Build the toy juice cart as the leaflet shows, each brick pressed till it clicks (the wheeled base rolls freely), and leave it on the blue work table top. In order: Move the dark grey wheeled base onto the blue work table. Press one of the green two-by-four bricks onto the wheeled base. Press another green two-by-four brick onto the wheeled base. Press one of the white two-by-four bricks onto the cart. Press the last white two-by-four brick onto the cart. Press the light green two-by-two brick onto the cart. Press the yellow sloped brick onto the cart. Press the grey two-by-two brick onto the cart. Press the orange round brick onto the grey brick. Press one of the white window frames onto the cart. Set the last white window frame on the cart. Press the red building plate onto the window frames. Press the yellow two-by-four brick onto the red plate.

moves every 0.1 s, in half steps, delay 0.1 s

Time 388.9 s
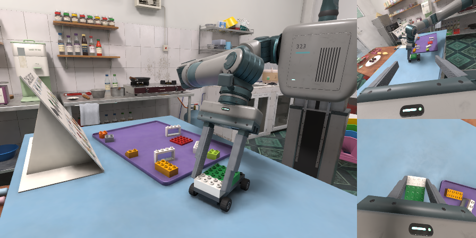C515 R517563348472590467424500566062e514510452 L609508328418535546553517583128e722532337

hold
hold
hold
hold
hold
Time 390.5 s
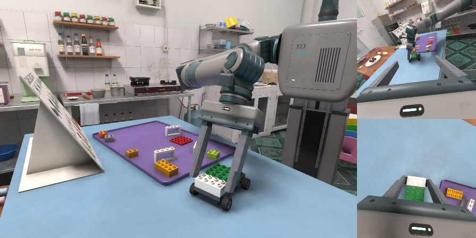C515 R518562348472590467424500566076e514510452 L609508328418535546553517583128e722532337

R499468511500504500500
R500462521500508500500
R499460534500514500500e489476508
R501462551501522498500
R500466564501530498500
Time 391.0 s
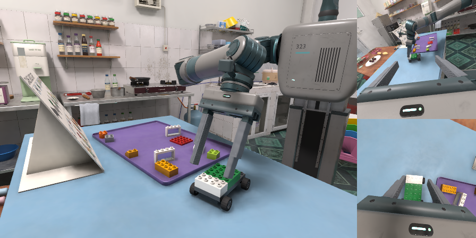C515 R518555352470590469429500570076e512507453 L609508328418535546553517583128e722532337

R501476581501536498500
R501486592500542500506
R501494601500546500500e478490536
R502500607501548498500e475472536
R502502607503548499500e472454537
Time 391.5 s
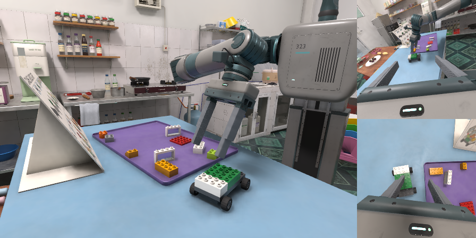C515 R518552371462590479452501588082e508505460 L609508328418535546553517583128e722532337

R504504608504548497500e474446534
R504504608503548499500e475444536
R503506609501548498500e477442537
R505508610502548497500e480444539
R506510609502548497500e481446538 Le496500500
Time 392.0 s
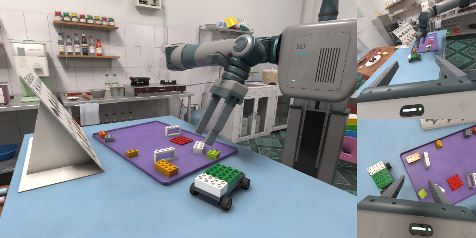C515 R518553393458590493486501599082e502494469 L609508328418535546553517583128e722532337

R505510601502546497500e486444533 Le496502500
R505512592501542498500e489444528 Le495506497
R503508577501536498500e492450523 Le495502497
R503506564501528498500e496468519
R502506545501520498500 Le497500498
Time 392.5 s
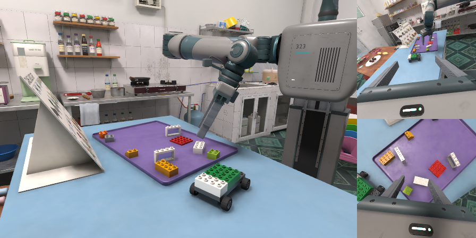C515 R519555413459591506518501598082e498482477 L609508328418535546553517583128e722532337

R501504531501512498500
R502500517
hold
hold
hold
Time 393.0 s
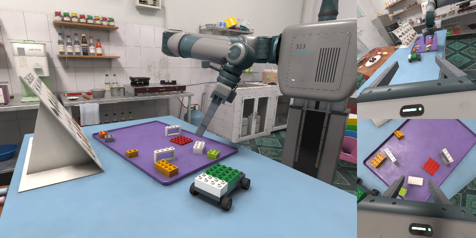C515 R520556418460591510525500597082e497480479 L609508328418535546553517583128e722532337

R499506502
R499516502
R498534503
R498548503
R499556502500500500500
R499554502
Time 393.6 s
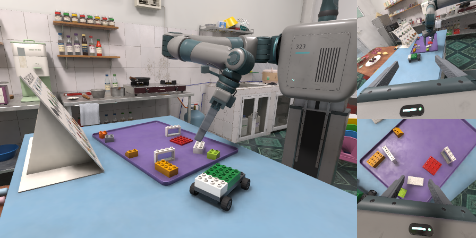C515 R519561418460591510525500597082e497483479 L609508328418535546553517583128e722532337

R499540502
R501524503500500500500
R501510503
hold
hold
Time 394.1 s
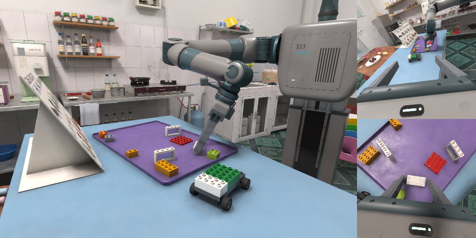C515 R519569418460591510525500597082e498488478 L609508328418535546553517583128e722532337

R501498503500500500470
hold
hold
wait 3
R499494502
R499488502
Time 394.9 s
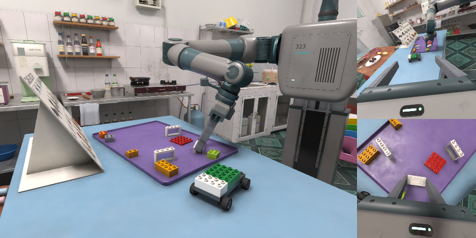C515 R519569418460591511525500597062e498489478 L609508328418535546553517583128e722532337

R501478498500496500500
R504470493500492500500
R505460482500486500500
R508454470500482500500
R510450458500474500500
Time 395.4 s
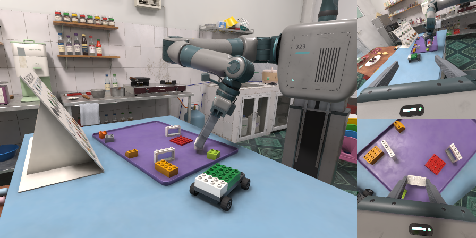C515 R520565417460591509521500598062e498486478 L609508328418535546553517583128e722532337

R514450446500466500500
R516456438500460500500
R519464433500456500500
R520472428498452499500
R521476427498452499500e510482474
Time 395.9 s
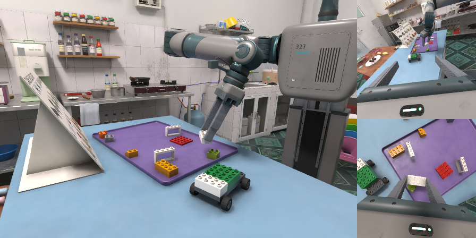C515 R523555404459591499495499600062e500479472 L609508328418535546553517583128e722532337

R521482427498452499500e514480471
R522484428497452501500e515486469
R522492428497452501500
R522492428497452501500
R523502430500454500500
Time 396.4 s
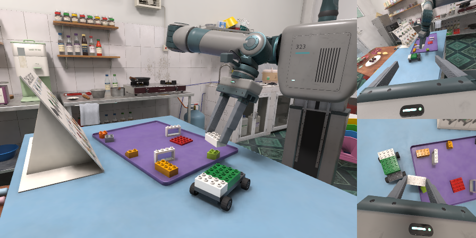C515 R527551387462591484459499591062e503476466 L609508328418535546553517583128e722532337

R522506432500454500500
R519510437498458499500
R517514445498464499500
R515514458498472499500
R512512470497478501500
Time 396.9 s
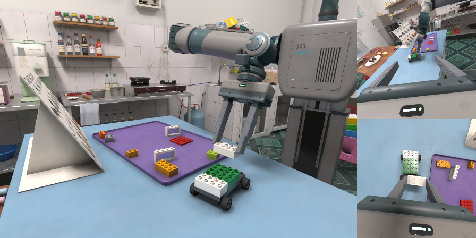C515 R532553372470591473432499573062e505478460 L609508328418535546553517583128e722532337

R508510482497486501500
R505506491
R501502498500496500500
hold
hold
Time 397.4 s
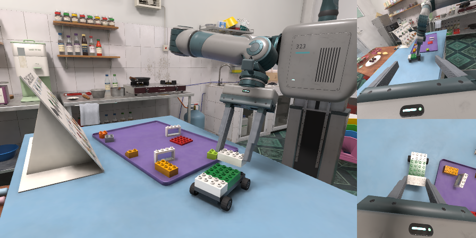C515 R534556368472591469424499565062e506480459 L609508328418535546553517583128e722532337

hold
R501502503
R501508503e503500495
R502516501
R500520500498502499500
R499520502
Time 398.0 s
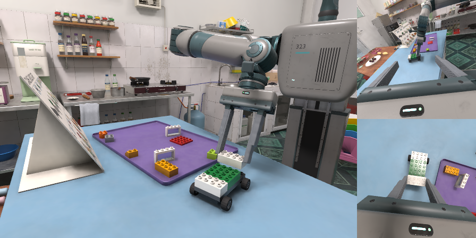C515 R534557367473591469424499565062e506480458 L609508328418535546553517583128e722532337

R498516503
hold
R501504503
hold
hold
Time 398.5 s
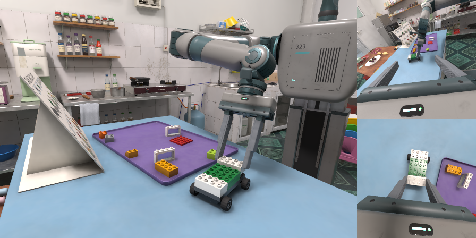C515 R534560367473591469424500566062e506482458 L609508328418535546553517583128e722532337

hold
R501500503
R502502501
R499504502
hold
R501502503
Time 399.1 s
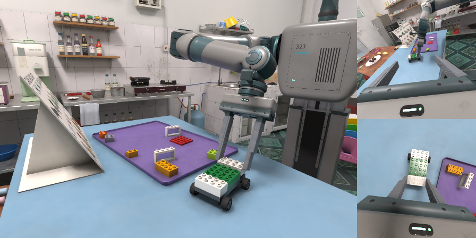C515 R534561367473591469424500565062e506483458 L609508328418535546553517583128e722532337

R504500500
R504502500
R502504501
R499516502501500498500
R497528501504500497500
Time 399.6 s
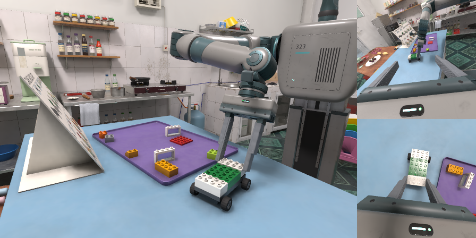C515 R534562367472591469425499566062e507483457 L609508328418535546553517583128e722532337

R499530502505500496500
hold
R500520504502500497500
R502512505
R503506506501500498500
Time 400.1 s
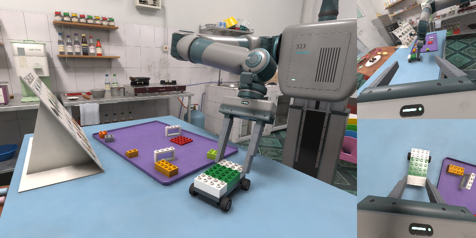C515 R534563367473591469425500566062e507484457 L609508329418535546553517583128e722532337

R503500506500500500500
hold
hold
hold
hold
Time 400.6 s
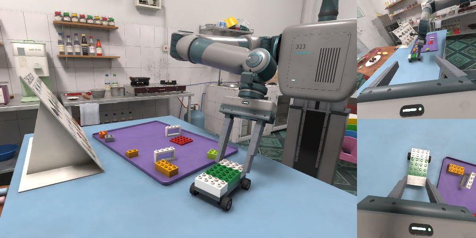C515 R534563367473591469425500566062e507484458 L609508328418535546553517583128e722532337

R501498503500500500514
hold
hold
hold
hold
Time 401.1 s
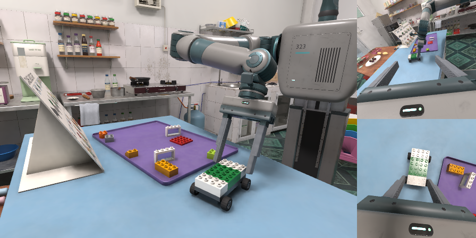C515 R534563367473591469425500566076e507484457 L609508328418535546553517583128e722532337

hold
R499492502
R498486503
R499474506
R499464513500498500500
R497456530500496500500
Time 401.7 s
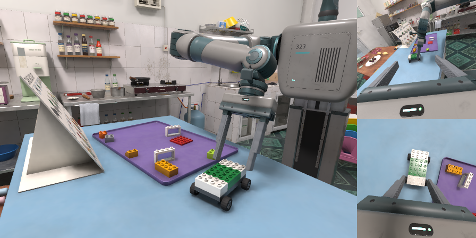C515 R534560367473591469425500566076e506483458 L609508328418535546553517583128e722532337

R493456549500494500500e481466542
R488464574500490500500
R484474594500488500500
R484490610500484500500
R484502615498484499474
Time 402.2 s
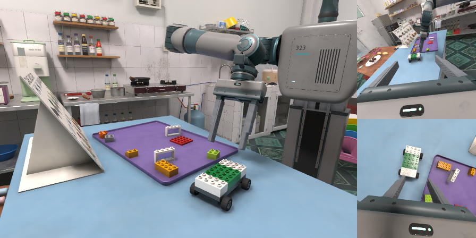C515 R532552381474591467420500561076e501477469 L609508328418535546553517583128e722532337

R484510606498486499500
R488512587500488500500e478506588
R493512562
R495508541500494500500
R499506522
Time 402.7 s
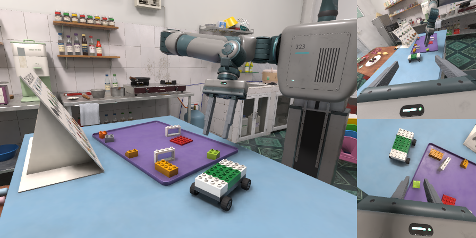C515 R529554400478590464415500553050e495478491 L609507328418535546553517583128e722532337

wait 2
R501498503
hold
R501498503
R501506503
R501516503
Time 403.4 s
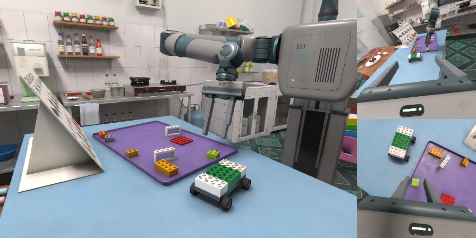C515 R528555402478590463415500552050e494478494 L609508328418535546553517583128e722532337

R501534503502500501500
R499548502
R499556502
R499552502e501534494
R501540503e500522496
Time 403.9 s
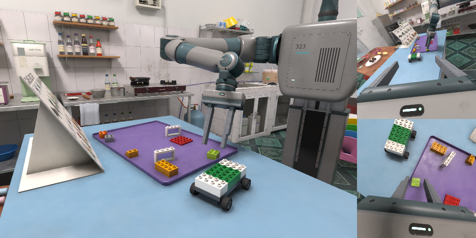C515 R528564402478591464414499552050e494484493 L609508328418535546553517583128e722532337

R501524503
R503512504
hold
hold
R499498502500500500470
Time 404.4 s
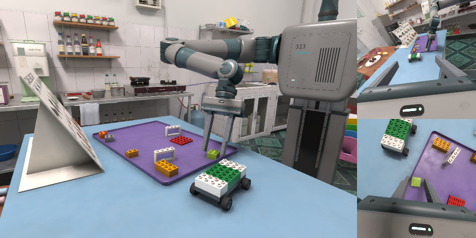C515 R529568402478591464415499552050e494487492 L609508328418535546553517583128e722532337

hold
hold
R501498503
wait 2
R499494502
R501488498
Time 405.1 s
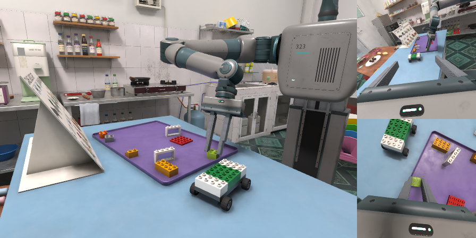C515 R529568402478591464415499552030e494487492 L609508328418535546553517583128e722532337

R499474490
R497464477498502499500
R494452458500504500500
R490446440500506500500
R487440417500508500500e519460426
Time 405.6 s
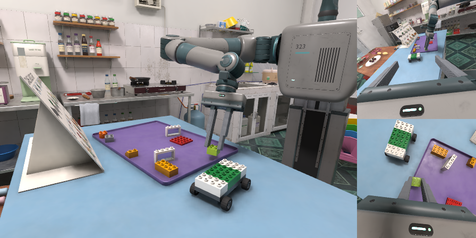C515 R528562397477591465415500553030e495484490 L609508328418535546553517583128e722532337

R482442401500512500500e525460415
R481450386499512502500
R480462381499512502500
R478474380499512502500
R480488385497512501500
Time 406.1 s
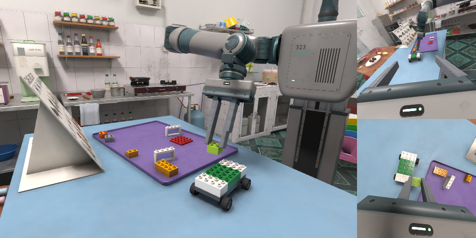C515 R524551373474591468420499560030e500476471 L609508328418535546553517583128e722532337

R484502402497512501500
R486510419497510501500
R488516443
R493516464499504502500
R496514482e513508477
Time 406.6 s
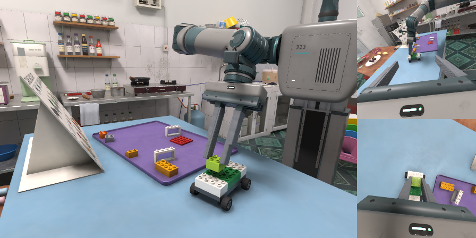C515 R520553353472591469425499566030e509479454 L609508328418535546553517583128e722532337

R498510495e507504488 Le496498500
hold
hold
hold
R499498502
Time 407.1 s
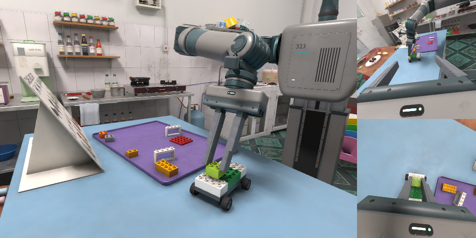C515 R520555351471591469425499566030e510480451 L609508328418535546553517583128e722532337

hold
hold
R501502503
R501504503498500499500
R498504503
R498502503
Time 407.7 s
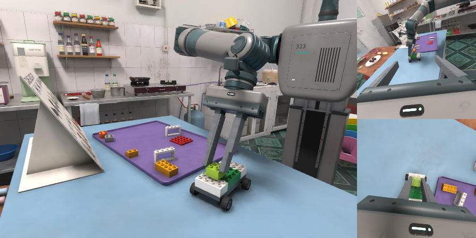C515 R520555351472591469425499566030e510480451 L609508328418535546553517583128e722532337

R501500503
R504500500
R504502500
R501504503
R499514502
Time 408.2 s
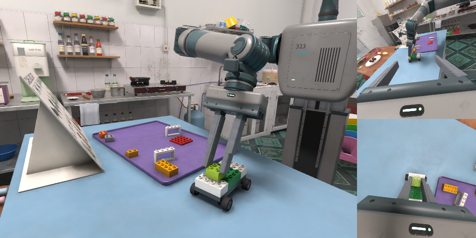C515 R520556351472591469425499566030e510480451 L609508328418535546553517583128e722532337

R497522501501500498500
R497522501
hold
R500514504
R502508505
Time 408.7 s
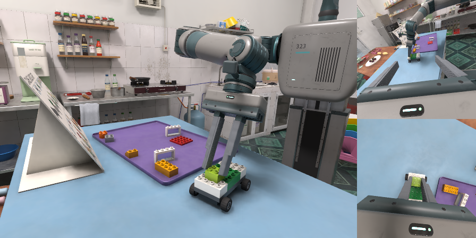C515 R520557351472591469425499566030e511481451 L609508328418535546553517583128e722532337

R503504506
R503500506500500500500
hold
hold
hold
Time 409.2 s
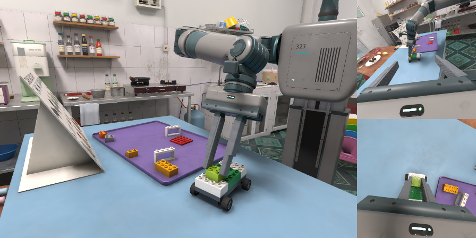C515 R520557351472591469425499566030e510481451 L609508328418535546553517583128e722532337

hold
R498500503500500500514
hold
R499498502
R501496503
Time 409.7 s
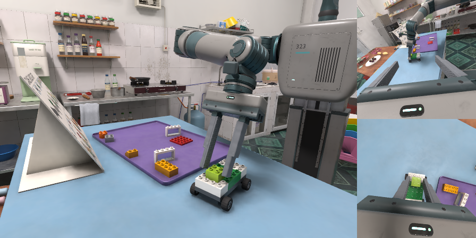C515 R520557351472591469425499566044e510481451 L609508328418535546553517583128e722532337

hold
hold
hold
R499492502
R499484502
R497472505500498500500
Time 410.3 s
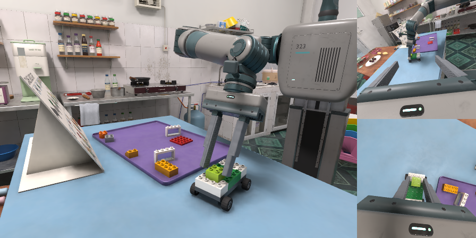C515 R520556351472591469425499566044e510481451 L609508328418535546553517583128e722532337

R495462509500496500500
R486456517500490500500
R475456525500482500500
R462468538500474500500
R449478549498466499500
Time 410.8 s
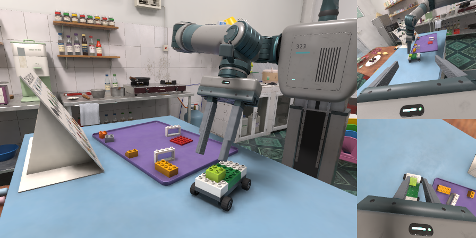C515 R517549354474591467420499560044e508477455 L609508328418535546553517583128e722532337

R440488558498458499500e458498587
R435496562498454499506
R434500564498452499500
R433504566498454499500
R431506566500454500500
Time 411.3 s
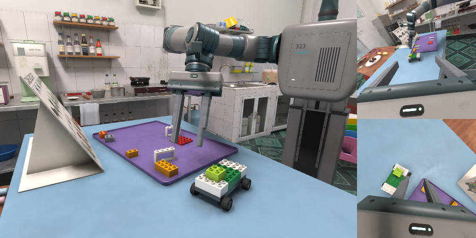C515 R504547366486591460405500532050e499477475 L609508328418535546553517583128e722532337

R432508567500452500500
R434510568500452500500
R432508567498452499500
R432510567498452499500
R434512568498452499500
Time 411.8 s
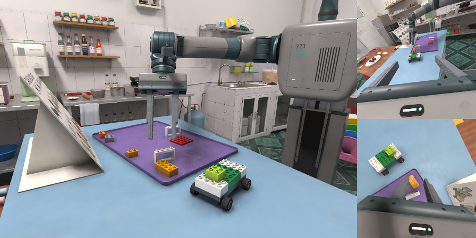C515 R488549381502590457400500496050e494482493 L609508328418535546553517583128e722532337

R434512568499452502500
R434514568499452502500
R434514568500454500500
R438516566500456500500
R447512557498460499500
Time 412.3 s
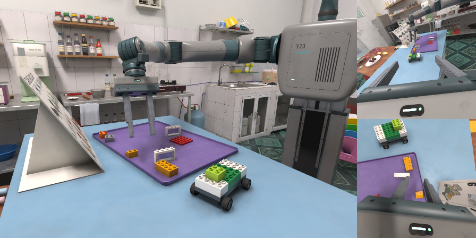C515 R473552395517590460408500461050e493488501 L609508328418535546553517583128e722532337

R456512549500466500500
R469506535500476500500
R480504523499484502500
R490502513
hold
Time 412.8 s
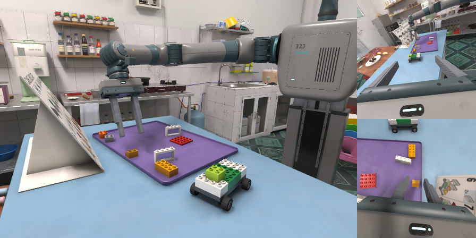C515 R465555404526590464418500442050e494490500 L609508328418535546553517583128e722532337

R500498504502500501500
R501498503
R502498501
hold
hold
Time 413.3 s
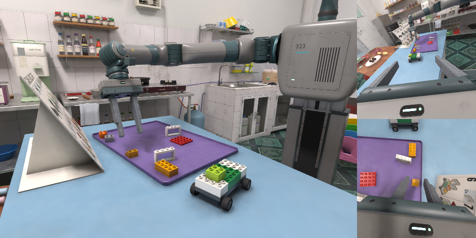C515 R465555404525590465419500442050e494490500 L609508328418535546553517583128e722532337

R502498501
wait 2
R502506501
R502516501500498500500
R502534501
R501548503500496500500
R501556503e505524487
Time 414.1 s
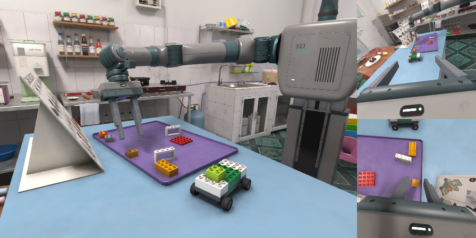C515 R465558404526590465419500441050e494492499 L609508328418535546553517583128e722532337

R501554503e506524490
R501540503e505518491
R502524501e503512490
hold
hold
